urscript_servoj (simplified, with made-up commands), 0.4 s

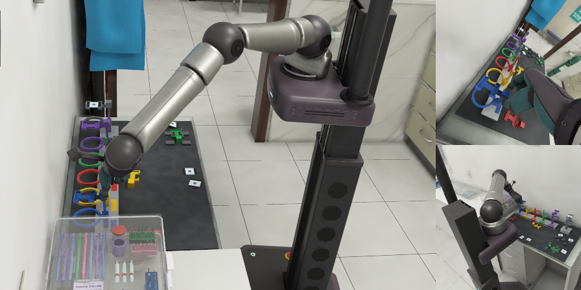R joints -42 81 6 39 139 -82 -36, 581 344 943, 15 0 -99, 12 -99 2, 5, tips 18 33 123, 16 60 126, 6 45 63, -10 43 56, -22 42 51. Torso joints 854. Base. Camera 403 1453 1812, -7 -84 -54, -100 2 9
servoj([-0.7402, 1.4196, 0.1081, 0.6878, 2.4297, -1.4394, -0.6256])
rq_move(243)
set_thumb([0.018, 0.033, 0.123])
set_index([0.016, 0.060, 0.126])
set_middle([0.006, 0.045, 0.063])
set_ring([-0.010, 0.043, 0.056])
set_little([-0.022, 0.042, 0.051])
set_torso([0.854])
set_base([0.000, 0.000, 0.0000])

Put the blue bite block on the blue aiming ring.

servoj([-0.7386, 1.4283, 0.1113, 0.6743, 2.4313, -1.4504, -0.6371])
rq_move(255)
set_thumb([0.018, 0.037, 0.122])
set_index([0.016, 0.055, 0.125])
set_ring([-0.010, 0.042, 0.056])
set_little([-0.021, 0.042, 0.052])
